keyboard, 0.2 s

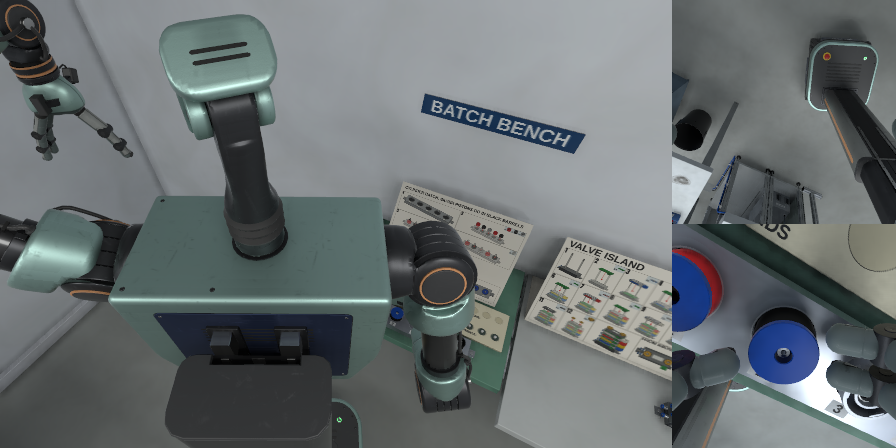R 203 1041 549, -2 100 2, 100 2 9, 46, tips 0 -33 130, 12 30 131, -12 31 131. L -482 436 575, 0 100 0, 100 0 0, 126, tips 0 75 145, 12 -74 147, -12 -74 147. Base. Camera 1882, 1 75 66, 100 -1 0

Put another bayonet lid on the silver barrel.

R> r3 s1 z2 thumb 0 1 0
